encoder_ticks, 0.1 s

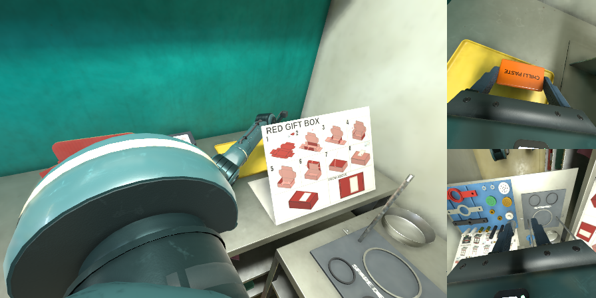R joints 118 22 -100 106 -70 84 -99, 399 -38 254, 9 0 -100, 0 100 0, 40. L joints 41 36 9 49 40 -61 150, 629 567 44, 67 2 -74, 4 -100 0, 89. Torso joints 393. Base. Head 63 35. Camera 69 78 518, 37 73 -58, 89 -45 0
3386,2304,915,3257,1247,3002,919,40,2518,2453,2149,2610,2499,1354,3751,89,393,0,0,2048,2765,2451

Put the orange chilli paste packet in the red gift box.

3386,2304,915,3258,1247,3002,920,40,2498,2488,2142,2720,2519,1258,3802,83,393,0,0,2048,2764,2451
